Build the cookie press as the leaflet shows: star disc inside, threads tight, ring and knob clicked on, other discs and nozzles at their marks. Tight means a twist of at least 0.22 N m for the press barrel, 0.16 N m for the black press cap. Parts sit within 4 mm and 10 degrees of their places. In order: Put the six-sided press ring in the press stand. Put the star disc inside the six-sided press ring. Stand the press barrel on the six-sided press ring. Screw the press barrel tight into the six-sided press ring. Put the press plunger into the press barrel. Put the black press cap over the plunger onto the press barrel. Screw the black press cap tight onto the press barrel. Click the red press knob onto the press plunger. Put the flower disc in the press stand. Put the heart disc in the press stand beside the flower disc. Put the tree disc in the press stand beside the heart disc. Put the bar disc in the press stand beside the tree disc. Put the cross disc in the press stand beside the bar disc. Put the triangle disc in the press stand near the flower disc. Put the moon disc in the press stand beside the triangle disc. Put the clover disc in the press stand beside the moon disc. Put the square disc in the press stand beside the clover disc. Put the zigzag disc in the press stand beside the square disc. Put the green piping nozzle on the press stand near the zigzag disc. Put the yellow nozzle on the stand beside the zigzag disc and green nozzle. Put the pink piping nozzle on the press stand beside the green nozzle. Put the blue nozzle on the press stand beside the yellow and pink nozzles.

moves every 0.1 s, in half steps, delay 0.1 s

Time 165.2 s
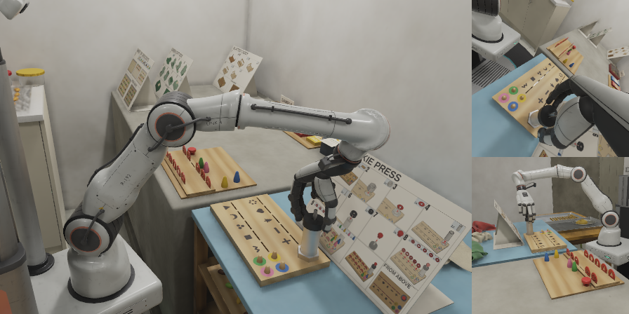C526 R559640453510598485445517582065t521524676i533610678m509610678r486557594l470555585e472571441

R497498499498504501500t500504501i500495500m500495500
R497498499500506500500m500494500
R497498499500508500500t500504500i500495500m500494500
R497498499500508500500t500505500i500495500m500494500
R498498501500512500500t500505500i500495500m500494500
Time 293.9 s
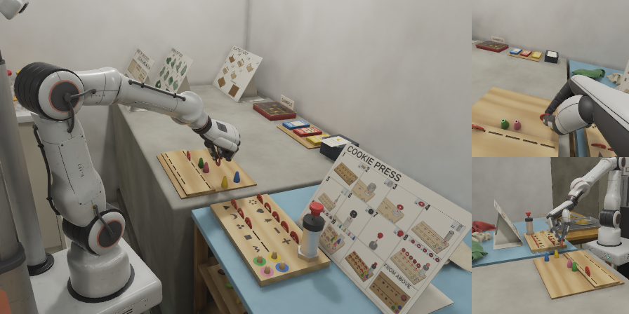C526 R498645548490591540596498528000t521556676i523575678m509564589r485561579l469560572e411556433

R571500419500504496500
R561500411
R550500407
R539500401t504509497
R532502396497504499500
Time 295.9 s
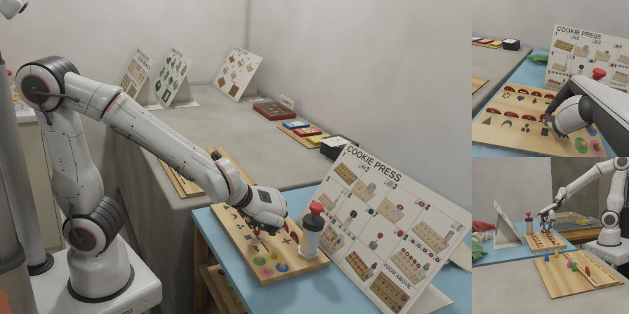C526 R525657471494591541597497523000t521556676i523575678m509564589r485561579l469560572e406556446

hold
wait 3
R500502500499498498500
R500504500499494498500
R499506498
R501508497
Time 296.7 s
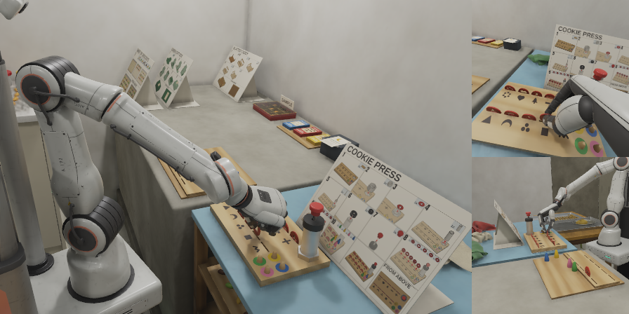C526 R525658471493591540597496526000t521556676i523575678m509564589r485561579l469560572e407556446

R500508500
hold
R498504501
hold
hold
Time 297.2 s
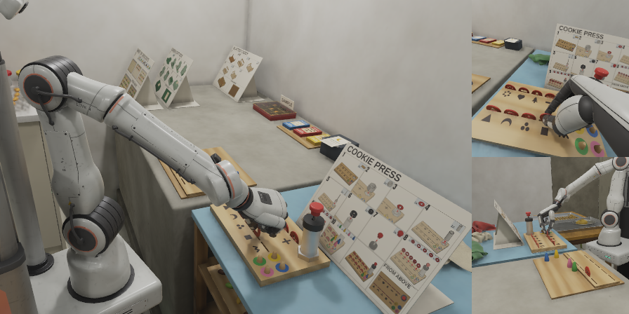C526 R525659471493591540597496526000t522556676i523575678m509564589r485561579l469560572e407556446

R500496500
R498490501
R498490501
R500494500
hold
hold
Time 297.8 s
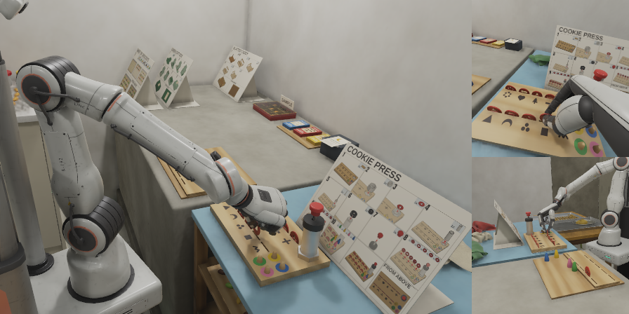C526 R525657471493591540597496526000t521556676i523575678m509564589r485561579l469560572e406556446

hold
R499504498503498497500
R501508497503496497500
R502508499
R500506500
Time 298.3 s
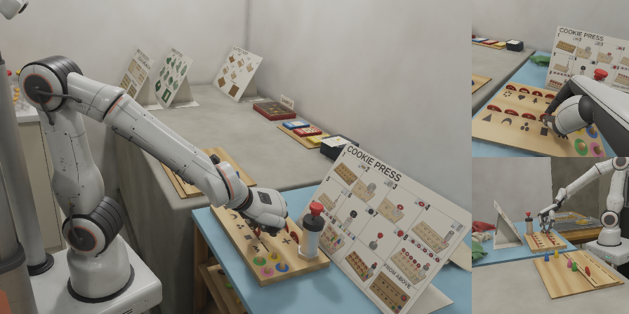C526 R525659470494591541596494527000t521556676i523575678m509564589r485561579l469560572e408556446

R498506501
hold
hold
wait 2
R500510500
R500518500
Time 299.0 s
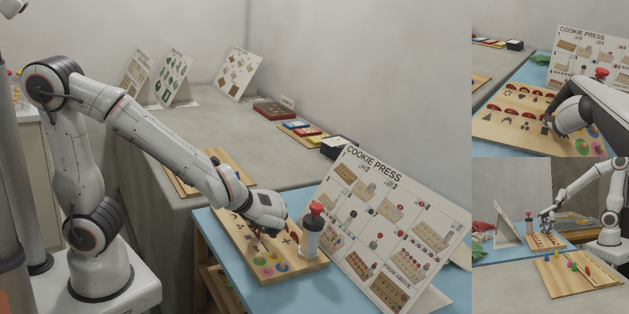C526 R525660471494591541596494527000t521556676i523575678m509564589r485561579l469560572e409556445

R500518500
R499514498
R500508500
R500502500
hold
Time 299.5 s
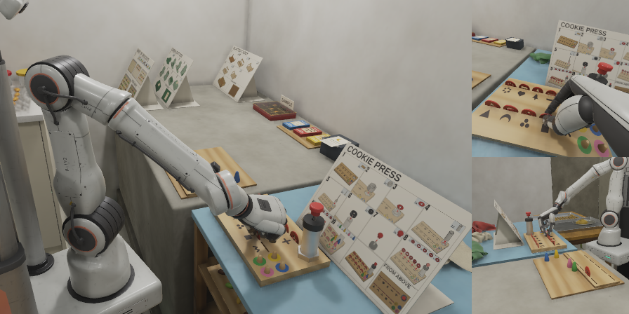C526 R525663471494591541596494527000t521556676i523575678m509564589r485561579l469560572e411555445

hold
Rt502505499i501495499
R500500500t501500500i500499500
Rt500499500i500501500
Rt500499500i500501500
Rt500498500i500502500
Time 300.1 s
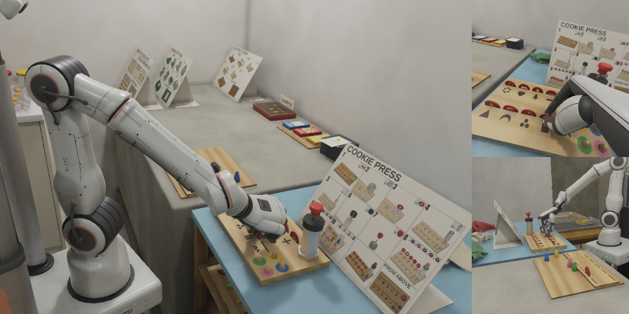C526 R525664471494591541596494527000t521554676i523576679m509564589r485561579l469560572e411555445

Rt500497500i499503500
Rt500491500i498511499m500499506r500498505l501497503
Rt500490500i499509500l500498504
Rt500490500i499507500m500499511r501496506l501497508
Rt500493500r500499507l501500505
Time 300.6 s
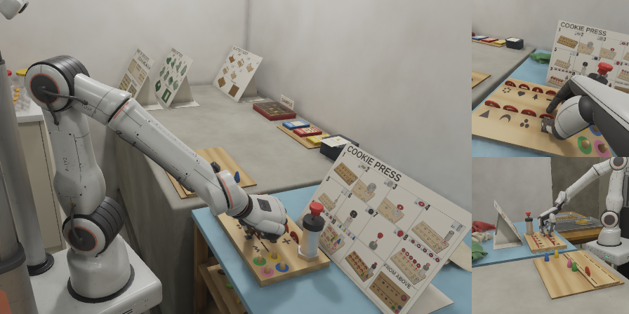C526 R525663471494591541596494527008t521544676i522586678m509562596r486558585l469557577e411555445

Rm500502505r500499506l501500503
Rm500500503r500501505l501500502
Rt500499501m500500503r500500503l500500502
Rt500500501r500500503l500500502
Rt500501501m499500502l500500502
hold
